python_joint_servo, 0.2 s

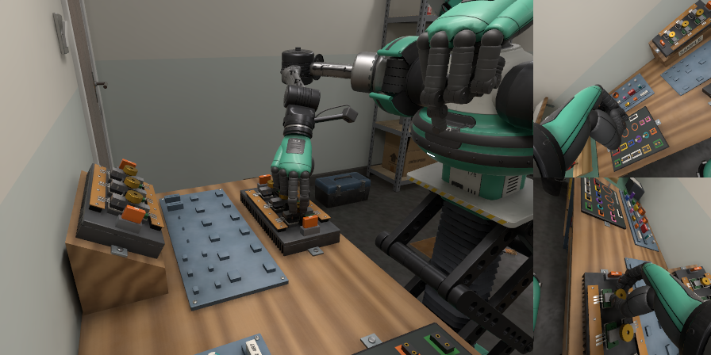R joints 104 56 -100 126 78 -49 19, 427 -62 69, -1 -1 -100, 57 82 -2, 15, tips 26 35 123, 24 65 125, 6 65 125, -10 43 56, -22 42 51. L joints 125 73 -78 123 89 -93 50, 431 244 305, 0 0 -100, -100 1 0, 0, tips 21 -44 81, 17 -48 125, 6 -43 74, -10 -40 66, -22 -38 60. Torso joints 223. Base. Camera 736 500 387, -36 -85 -38, -92 39 0
right.servo_j([1.817, 0.985, -1.750, 2.198, 1.362, -0.853, 0.327])
right.gripper.move(0.015)
right.move_thumb(0.026, 0.035, 0.123)
right.move_index(0.024, 0.065, 0.125)
right.move_middle(0.006, 0.065, 0.125)
right.move_ring(-0.010, 0.043, 0.056)
right.move_little(-0.022, 0.042, 0.051)
left.servo_j([2.182, 1.273, -1.358, 2.154, 1.549, -1.622, 0.865])
left.gripper.move(0.000)
left.move_thumb(0.021, -0.044, 0.081)
left.move_index(0.017, -0.048, 0.125)
left.move_middle(0.006, -0.043, 0.074)
left.move_ring(-0.010, -0.040, 0.066)
left.move_little(-0.022, -0.038, 0.060)
torso.move(0.223)
base.move(0.000, 0.000, 0.000)

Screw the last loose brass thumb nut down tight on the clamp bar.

right.servo_j([1.817, 0.986, -1.751, 2.198, 1.362, -0.854, 0.325])
right.gripper.move(0.023)
right.move_thumb(0.018, 0.029, 0.124)
right.move_index(0.025, 0.068, 0.125)
right.move_middle(0.006, 0.066, 0.124)
right.move_little(-0.021, 0.042, 0.051)
left.servo_j([2.182, 1.274, -1.358, 2.154, 1.549, -1.621, 0.864])
left.move_thumb(0.021, -0.044, 0.080)
